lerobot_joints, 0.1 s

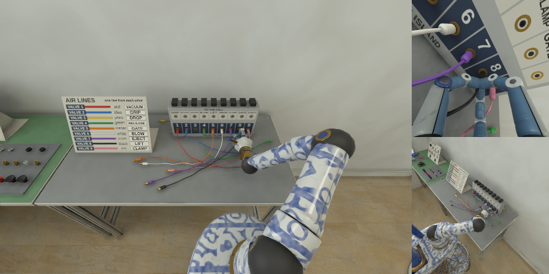R joints 43 68 39 120 -14 -67 25, 659 -39 916, 98 1 -21, 11 -87 48, 0, tips 0 -7 132, 4 2 132, -8 4 132. Torso joints 571. Base. Head 0 48. Camera 15 151 1594, 67 0 -74, 0 -100 0
{"j1.pos": 42.6, "j2.pos": 67.9, "j3.pos": 39.0, "j4.pos": 120.0, "j5.pos": -14.1, "j6.pos": -67.4, "j7.pos": 24.9, "grip.pos": 0, "thumb_x.pos": 0.0, "thumb_y.pos": -7.2, "thumb_z.pos": 131.9, "index_x.pos": 3.7, "index_y.pos": 2.4, "index_z.pos": 131.7, "middle_x.pos": -7.7, "middle_y.pos": 4.1, "middle_z.pos": 132.3, "t1.pos": 571.0, "forward.pos": 0.0, "left.pos": 0.0, "turn_left.pos": 0.0, "pan.pos": 0.0, "tilt.pos": 47.9}

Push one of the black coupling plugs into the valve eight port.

{"j1.pos": 42.5, "j2.pos": 68.1, "j3.pos": 39.0, "j4.pos": 119.8, "j5.pos": -14.3, "j6.pos": -67.7, "j7.pos": 24.9, "grip.pos": 0, "thumb_x.pos": 0.0, "thumb_y.pos": -9.2, "thumb_z.pos": 128.9, "index_x.pos": 3.7, "index_y.pos": 2.4, "index_z.pos": 125.7, "middle_x.pos": -3.7, "middle_y.pos": 2.1, "middle_z.pos": 125.3, "t1.pos": 571.0, "forward.pos": 0.3, "left.pos": 0.0, "turn_left.pos": 0.0, "pan.pos": -0.1, "tilt.pos": 47.9}
